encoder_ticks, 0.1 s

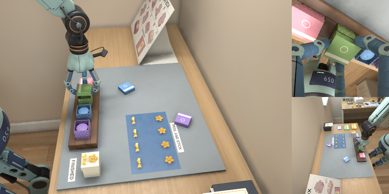R joints -9 16 123 -5 37 108, 369 54 102, -4 -4 -100, -8 -100 5, 50, tips 0 -28 146, 31 18 146, -31 17 147. Torso joints 291. Base. Camera 443 -677 673, 15 74 -66, 98 -20 1
1941,2233,3448,1989,2468,3278,50,0,-28,146,31,18,146,-31,17,147,291,0,0,2048

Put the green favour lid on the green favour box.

1927,2258,3419,1961,2509,3314,35,0,-26,145,23,15,144,-22,14,145,291,0,0,2048
